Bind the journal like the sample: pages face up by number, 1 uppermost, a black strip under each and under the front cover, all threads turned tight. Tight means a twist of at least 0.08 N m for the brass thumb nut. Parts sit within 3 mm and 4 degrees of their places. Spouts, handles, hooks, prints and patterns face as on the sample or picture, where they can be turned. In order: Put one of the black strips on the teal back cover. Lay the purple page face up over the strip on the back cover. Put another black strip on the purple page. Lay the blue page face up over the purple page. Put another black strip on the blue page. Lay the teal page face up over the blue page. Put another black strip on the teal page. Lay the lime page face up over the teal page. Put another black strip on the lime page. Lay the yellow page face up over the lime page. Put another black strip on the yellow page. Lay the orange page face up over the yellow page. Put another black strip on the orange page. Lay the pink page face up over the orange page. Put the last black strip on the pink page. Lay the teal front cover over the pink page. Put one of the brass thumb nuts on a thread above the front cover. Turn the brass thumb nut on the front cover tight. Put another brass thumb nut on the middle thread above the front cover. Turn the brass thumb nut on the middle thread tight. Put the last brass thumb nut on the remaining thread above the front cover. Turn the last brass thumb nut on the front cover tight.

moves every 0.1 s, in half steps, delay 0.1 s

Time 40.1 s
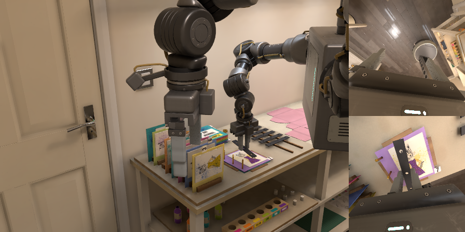C521 R566667581503599510590493542021e576574628 L501573387500600500526500596110e559493363

R471500483500478500500e462478474
R484500492e480484487
R494500498500496500500e488488492
hold
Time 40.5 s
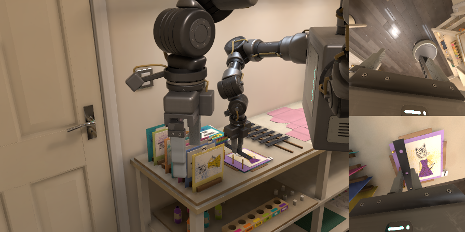C521 R559668577502599511582492557021e567570622 L501573387500600500526500596110e559493363

hold
R501500498
hold
R498500499
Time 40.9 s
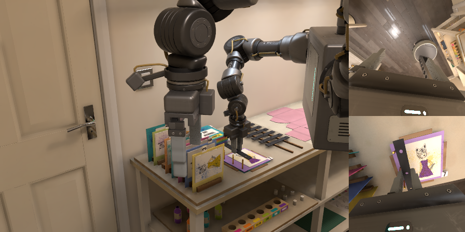C521 R559668578502599511582492557021e566569622 L501573387500600500526500596110e559493363

R493500496
R488500492
R482500488
R478500485
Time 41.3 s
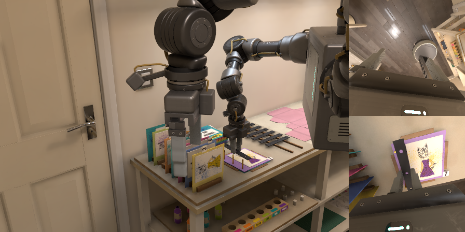C521 R558668577502599511582492557021e565569621 L501573387500600500526500596110e559493363

R485500490
R493502496
R500506500
R502510501
